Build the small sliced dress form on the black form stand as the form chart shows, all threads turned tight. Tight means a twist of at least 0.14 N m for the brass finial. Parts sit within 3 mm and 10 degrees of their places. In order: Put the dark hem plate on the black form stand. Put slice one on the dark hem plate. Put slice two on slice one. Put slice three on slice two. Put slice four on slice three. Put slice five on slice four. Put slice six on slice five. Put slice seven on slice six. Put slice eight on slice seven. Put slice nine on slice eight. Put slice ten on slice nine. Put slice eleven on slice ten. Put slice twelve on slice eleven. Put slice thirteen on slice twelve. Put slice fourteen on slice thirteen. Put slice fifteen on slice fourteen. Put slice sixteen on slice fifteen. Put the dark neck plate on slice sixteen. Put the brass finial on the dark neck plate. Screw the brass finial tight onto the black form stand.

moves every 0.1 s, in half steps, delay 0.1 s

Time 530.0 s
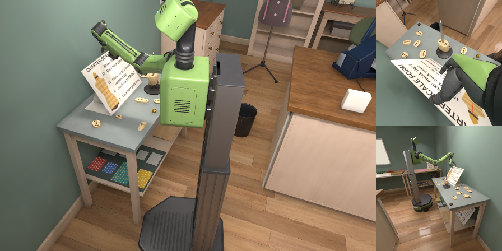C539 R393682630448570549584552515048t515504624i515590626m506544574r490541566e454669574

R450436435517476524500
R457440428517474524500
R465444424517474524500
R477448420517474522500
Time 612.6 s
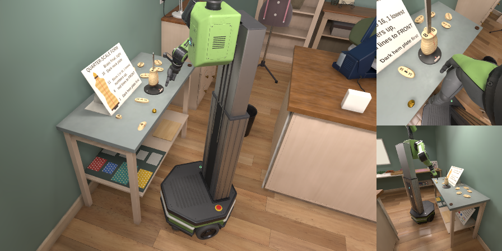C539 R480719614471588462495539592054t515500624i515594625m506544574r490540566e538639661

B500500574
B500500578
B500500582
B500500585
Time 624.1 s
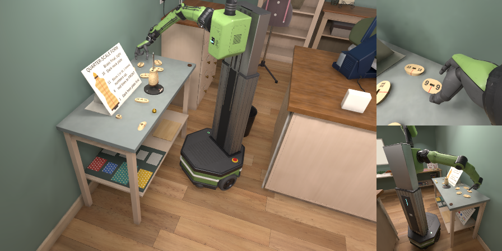C539 R427743744504584445400508506045t515505624i515588626m506544574r490540566e502655755

R501502498
R499504497
R500510494501502503500
R500516489505506504500
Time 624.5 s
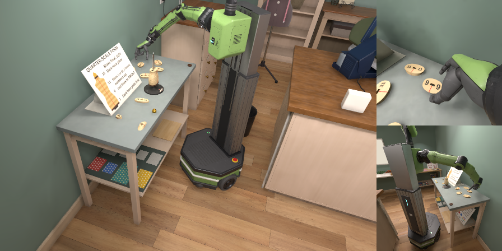C539 R426744743503584445400508506045t515505624i515588626m506544574r490540566e502656755

R500522483506508507500
R501526481506508507500
R501530481508508507500
R500528483508508507500
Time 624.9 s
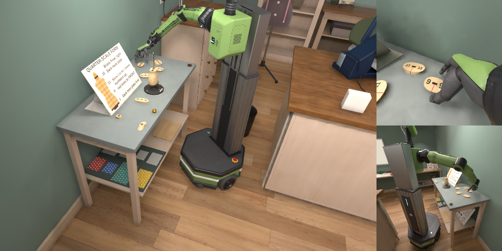C539 R426749740496586450401503512045t515505624i515588626m506544574r490540566e505659755

R499522487506506507500
R499514491502506505500
hold
R499502497
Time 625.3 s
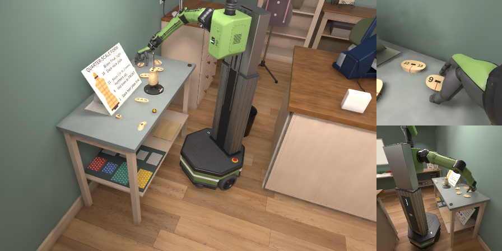C539 R426752738491587452401499516046t515505624i515588626m506544574r490540566e508662755

hold
hold
Rt500507500i500494500
Rt500512500i500489500
Ri500489500
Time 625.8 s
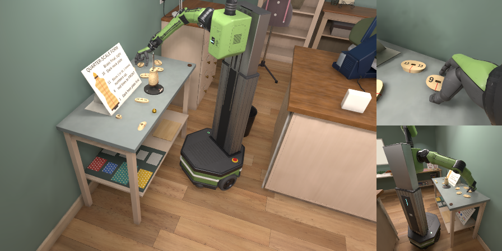C539 R426752738491587452401499516038t516510624i515582626m506544574r490540566e508662755

Rt499511500i500488500
Rt499509500i500488500
Rt499498500i500499500
R500502500t499503499i501496499m500500499r500500499
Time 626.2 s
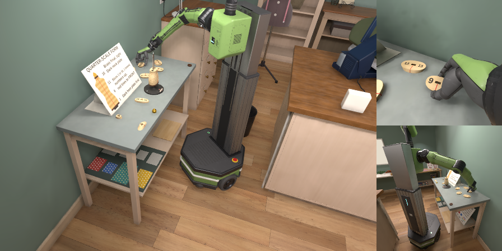C539 R426752738491587452401499516029t516515625i515574626m506544574r490540566e508662755

Rt500508499i502491498m500500497r500500497
R500494500499498497500t500511499i502489498
R497478501497492492500i501490498m500500497r500500497
R490464492494488489500t500513498i500488498m500500497r500500497
R480456464495486492500m500500497
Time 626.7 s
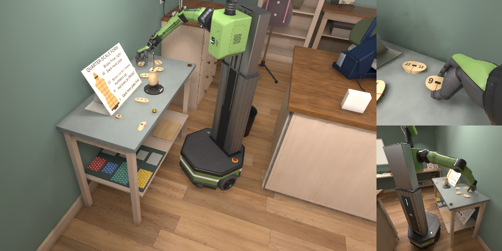C539 R425748737497586450401503512028t516516625i515573625m506544570r490540562e504658755

R472460435496488499500i501488498m500500497r500500497
R472470412502492505500m500500497
R481482400506498511500i502487497m500500497r500501497
R492490398508502514500
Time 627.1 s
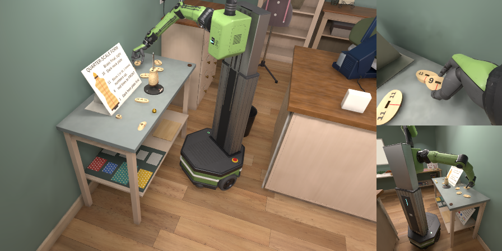C539 R420742721498587450400501506027t516516624i515574625m506544566r490541559e498652753

R507494404506504513500m500500497r500501498
R518494408503506510500
R526494418501508509500
R525496435500508506500m500501499r500501499
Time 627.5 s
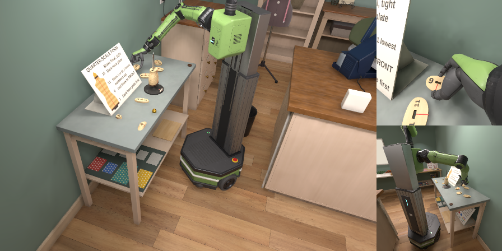C539 R423741702489588453401493510027t516516624i515573625m506544563r490542557e501656754

R521496457499506504500
R511498478
hold
hold
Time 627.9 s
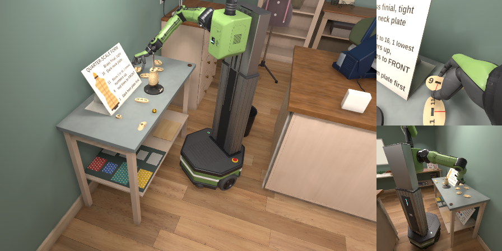C539 R426741696486587453401491513028t516516624i515573625m506545563r490542556e503659754

hold
R500498500
R500492500e496488499
R500480500e498478499
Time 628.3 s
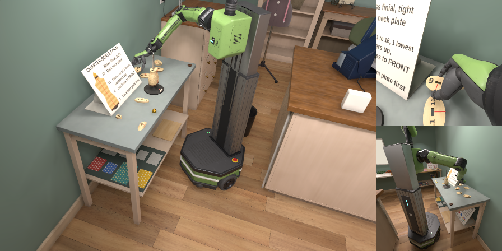C539 R425740696487587453401492513028t516516624i515573625m506545563r490542556e502658754

R502466501e500466500
R502454501e498452499
R502446501e492440499
R502440501e486434497
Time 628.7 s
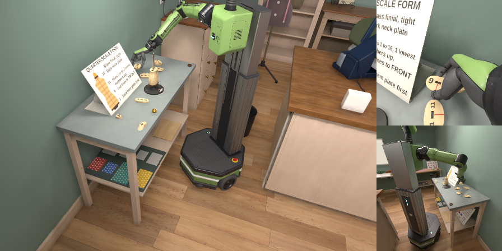C539 R425731697487587453401492513028t516516624i515573625m506545563r490542556e502649754

R502442501e488438498
R504448501e496450499
R504448501t501512498i501488498r500501500e498452499
R504448501e500454500
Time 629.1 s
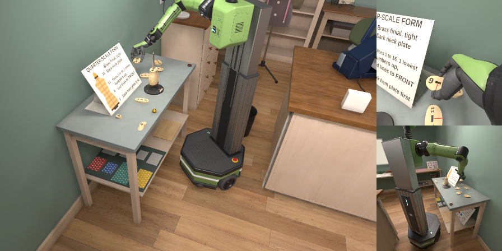C539 R425721696488588453401493513028t516516624i515573625m506545563r490543556e501637754

R504448501e496450499
R504450501e500452500
R503450503e498452499
R503450503e500454500
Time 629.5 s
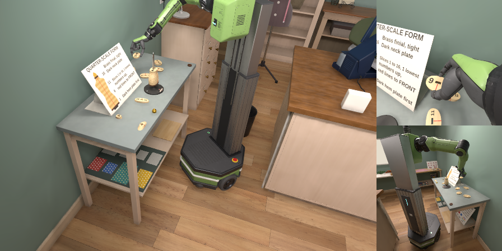C539 R425711696487588453401493513028t516516624i514573625m506545563r490543556e501627754

R504450501e498452499
R504448501e498452499
R504450501e500454500
R504458501e508464501
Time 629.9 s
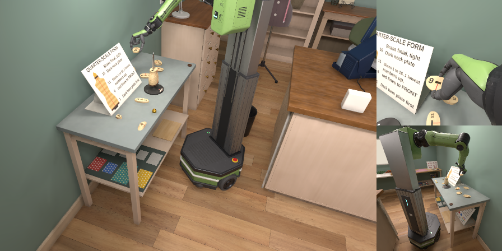C539 R425701696487588453401493513028t516516624i514573625m506545563r490543556e501617754

R504468501e512478502
R504482501e508488501
Re502496501
R498500499
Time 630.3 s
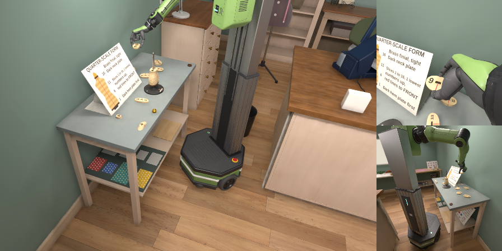C539 R426696697487587453401492513028t516516624i514573625m506545563r490543556e503614754

hold
hold
hold
R509494478497500501500
R516486453494502504500
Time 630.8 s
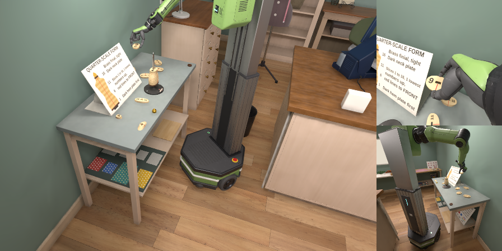C539 R426696696486587453401491513028t516516624i514573625m506545563r490543556e503615754

R526476428493502506500
R533468416491502507500
R539462412490504509500
R540458415490506509500
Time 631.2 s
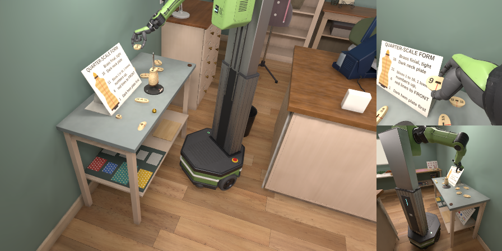C539 R431691682482583448402488515028t516516624i514573625m506545563r490543556e508624753

R543454418493506508500
R544452425493508506500
R547454435494510504500
R548460443497510501500
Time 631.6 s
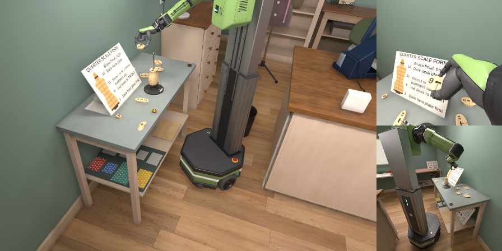C539 R440681665474580445404484521028t516516624i514573625m506545563r490543556e517641748

R548470454501510498500
R550482466503512493500
R552498475507512488500
R552514482509510482500
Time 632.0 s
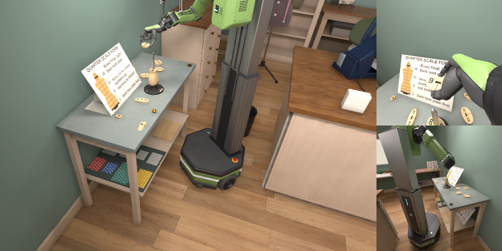C539 R450676657472581448405486529028t516516624i514573625m506545563r490543556e526658735

R545524490510506480500
R534526494508504484500
R518518498506502490500
R507508498
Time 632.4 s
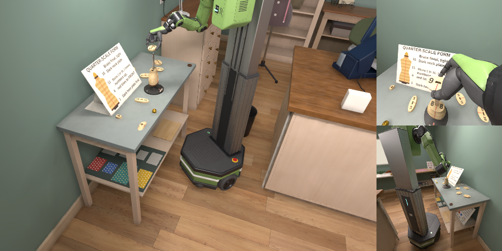C539 R458681655480587455406495533028t516516624i514573625m506545563r490543556e533667726

hold
hold
R500500500
R500504500500498500500
R500510500
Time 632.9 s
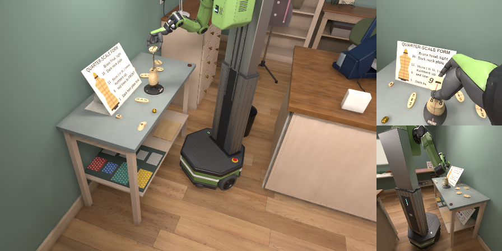C539 R459681655481587455406496533028t516516624i514573625m506545563r490543556e533667725

R500512500500498500500
R500512500
R500510500
R500510500
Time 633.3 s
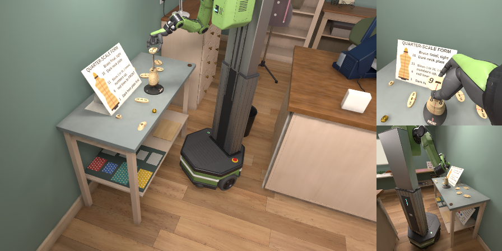C539 R459684655482587455405496531028t516516624i514573625m506545563r490543556e534667726

R500510500500500500500
R500508500
R500508500500500500500
R500508500
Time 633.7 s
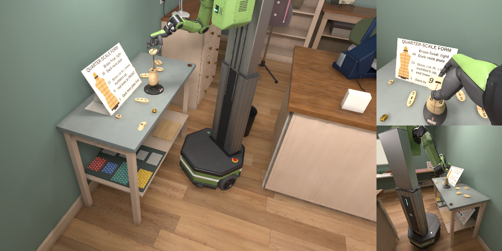C539 R459685655482587455405497531028t516516624i514573625m506545563r490543556e535667726

R501510498498500499500t499512499i502487498
R501510498
R500510500
R500510500
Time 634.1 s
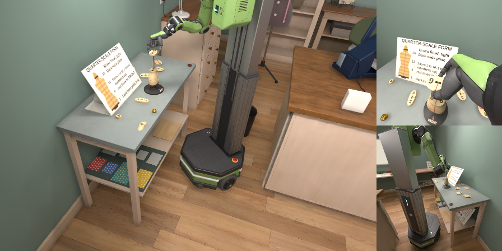C539 R459687655483587454405498531028t515516624i515573625m506545563r490543556e536667726

R500512500
R500510500500500500500t501509499i501492499
R500508500500500500500t501506499i501495499m500500501r500499501
Rm500500502r500499502
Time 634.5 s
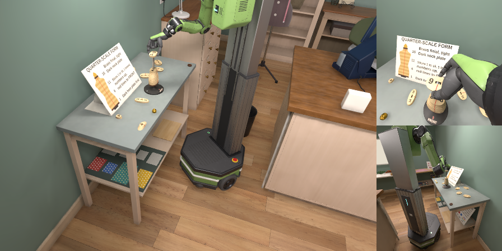C539 R459690655483587454405498531028t515515624i515573626m506545563r490543556e537667726

Rt501507499i501493499m500500503r500499502
Rt501508499i501492499
Rt501510499i501491499m500499500
R501504498t501511499i501489498m500500498r500501499e499508497
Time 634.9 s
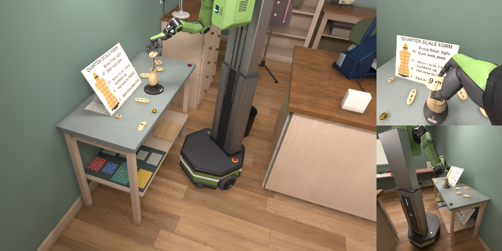C539 R459690655484587454405498531029t515515624i515573626m506545566r490542558e537667726

R501516498t501512499i501488498r500501498e499520497
R500532500t501513499e500534500
R500548500e503542499
R502558501m500500499e505548498
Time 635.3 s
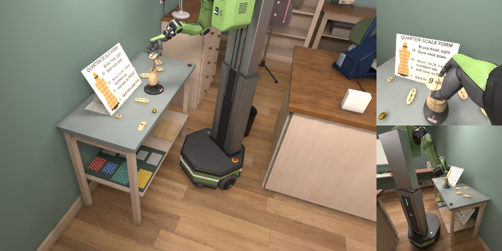C539 R458695655483587454405498531028t516516625i515573626m506545564r490543556e537673726

R503558499t500509499i501492499e505548498
R501550498t500506499i501494499m500500501e503548499
R501548498m500500502r500499502e501548498
R500544500t500506499m500500503e498546499
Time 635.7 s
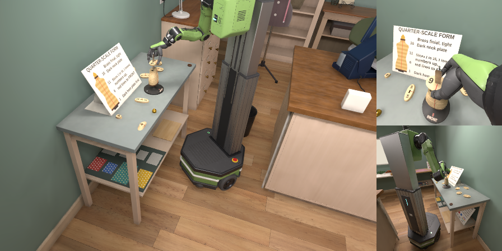C539 R459706655484587454405499530029t516516625i515574626m506545564r490543556e538683726

R500540500t500507499i501493499r500499502e498546499
R501526498t501509499i501492499e496540500
R501512498t501510499i501490498m500500499r500500499
Rt501511499i501489498m500500498r500501498
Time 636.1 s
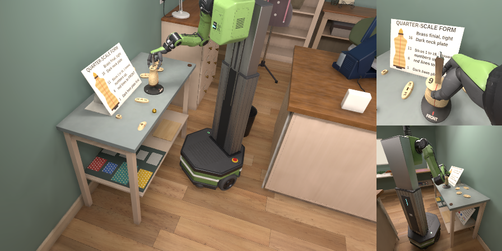C539 R459713655483587454405498531028t516516624i515573626m506545566r490542558e537691726

Rt500512499i501488498
Rt500513498m500500498
hold
Rt500509499i501491499
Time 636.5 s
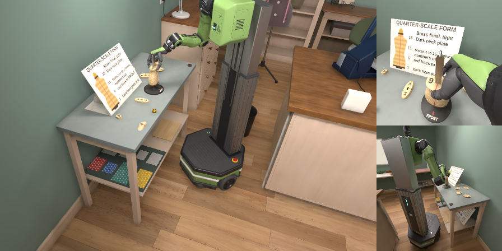C539 R459713655483587454405498531028t516516624i515573626m506545563r490543556e537691726

Rt500502500i500497500m500500501
Rt500499500i500501500
Rt500497500i500502500
R501494503t500497500i500503500
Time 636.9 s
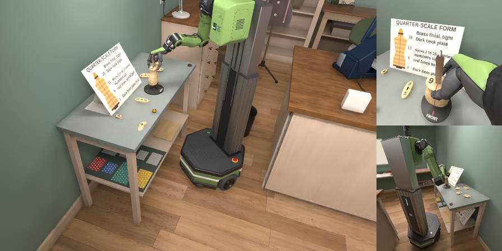C539 R459713655483587454405498531030t516515624i514575626m506545564r490543556e537691726

R506476513501502503500t500496500i500505500r500500501
R510460525503502503500t500489500i500513500m500499505r500498504
R514464542507502503500t500482500i501520500m500499507r500498506
R518480554511502500500t500481499i501519499m500499507r500498506
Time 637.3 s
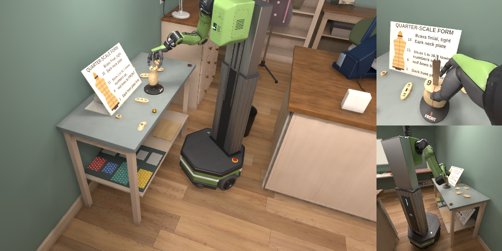C539 R460708659481587455405496532043t515506625i514585626m506544567r490542559e533684735

R520508559514496497500t500489500i501512499m500500505r500499505
R521532557513488494500
R519554555511486489500m500500502r500500502
R514566553507486488500
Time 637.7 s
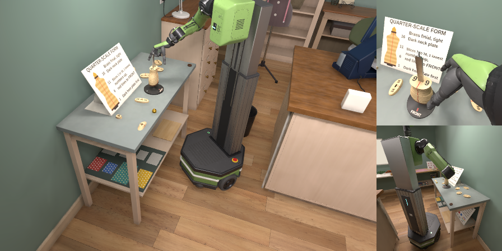C539 R464711671485592463404496527066t516491624i515601625m506543573r490540565e525662752

R502574555503490486500r500500501
R494574560502492488500
R485572565500496489500
R484566564499500491500
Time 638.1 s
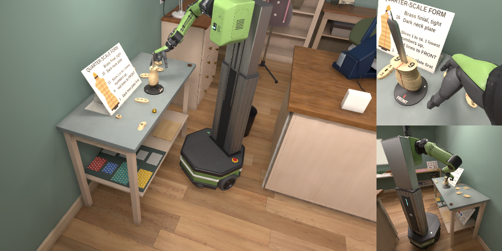C539 R464726683496593464402504520065t515492624i515601625m506543574r490540566e520650757

R485552556
R489534541499502497500
R494516521
hold
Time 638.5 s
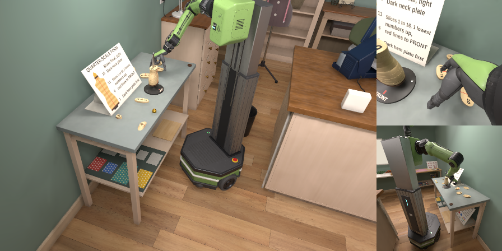C539 R461736693499593463403508521065t515492624i515601625m506543574r490540566e519648757

hold
hold
hold
R500498500
R500488500e500490500
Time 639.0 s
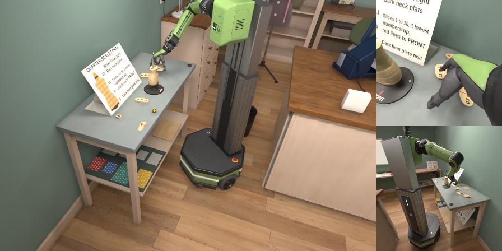C539 R461736693499593463403508521065t515492624i515601625m506543574r490540566e519648757

R500474500e502474501
R500456500e496454500
R502446501e487440501
R502442501e482436502
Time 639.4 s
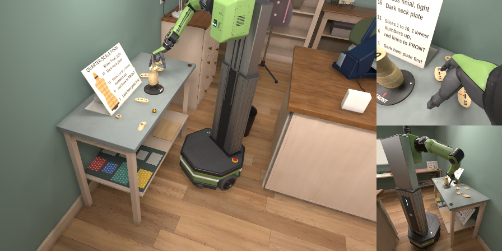C539 R461728693500593463403508521065t515492624i515601625m506543574r490540566e518639757

R502448501e491444501
R502450501e496450500
R502458501e509462499
R502470501e520482497
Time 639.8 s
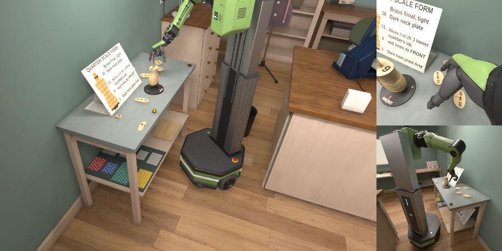C539 R461717693500593463403508521065t515492624i515601625m506543574r490540566e518629758

hold
hold
hold
hold
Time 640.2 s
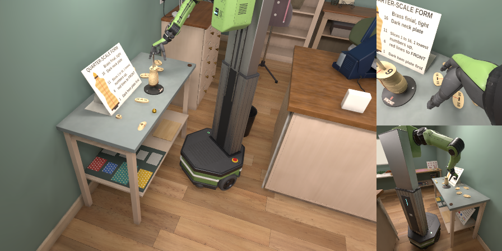C539 R461716693499593463403508521065t515492624i515601625m506543574r490540566e520629757

hold
R499516514498500499500
R497534531496498499500
R494550549494498498500
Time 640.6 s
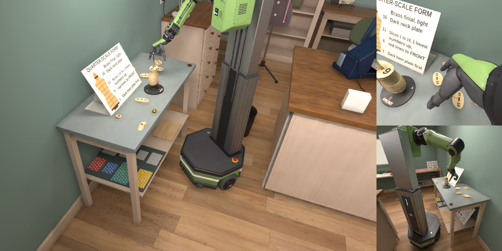C539 R461719696500592462402508521065t516492624i515601625m506543574r490540566e521630757

R494554560494498500500
R495556567494498500500
R498554570493498502500
R500550571492500503500
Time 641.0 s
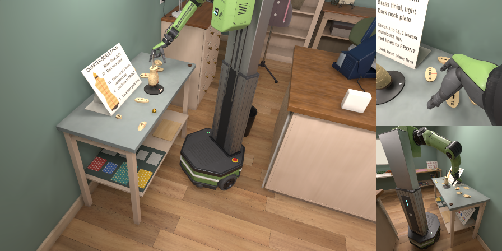C539 R460731709501590457402509518065t516492624i515601625m506543574r490540566e527634757

R503546570492500503500
R507542569494500504500
R510540568493500506500
R509530555494502504500
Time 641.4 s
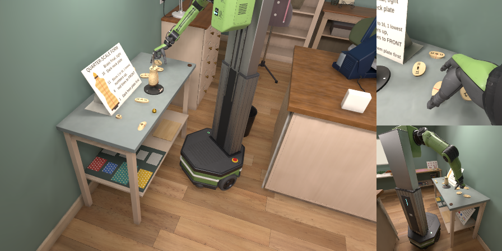C539 R461739724498588453402507518065t516492624i515601625m506543574r490540566e531640754

R508520540497502503500
R505510519499500502500
hold
R498500499
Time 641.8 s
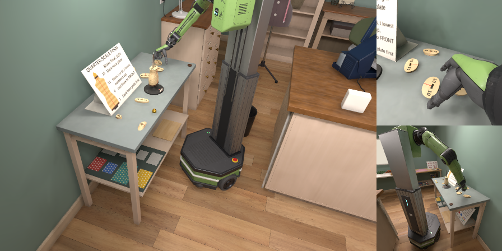C539 R462742729496587451402506518065t516492624i515601625m506543574r490540566e533643753

R498500499
R498502499
R500510496499502502500
R497522490500504504500
R496534481502506507500
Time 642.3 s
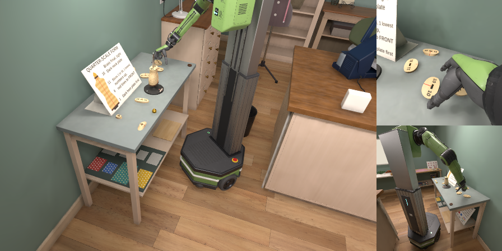C539 R462743729495587451402505519065t516492624i515601625m506543574r490540566e534645751

R496540477503506508500
R495536479502504507500
R496528483502504505500
R497516490
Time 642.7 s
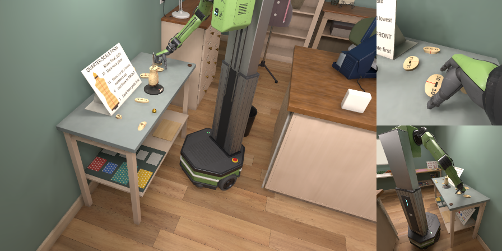C539 R461751725488587452403499523065t516492624i515601625m506543574r490540566e537655744

hold
hold
hold
Rt500509500i500493500
Rt500513500i500489500
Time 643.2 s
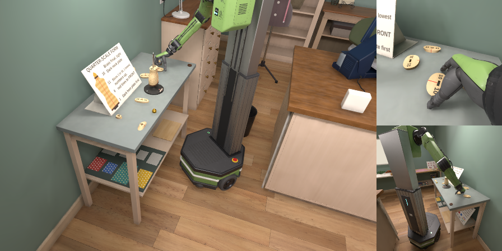C539 R461752724488587453403499524062t516494624i515599626m506543574r490540566e537655744

Rt499512500i499489500
Rt499512500i499489500
Rt500502500i500494500
Rt501505500i501496500r500500499
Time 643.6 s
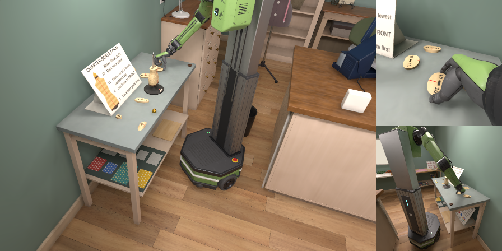C539 R461752724488587453403499523047t515504624i514589625m506543574r490540566e537655744

Rt501510500i501492500m500500497r500500497
Rt500515500i501490500
R500488500499498497500t500513500m500500497r500500497
R500466500498496495500t500514500i500487500m500500497r500500497
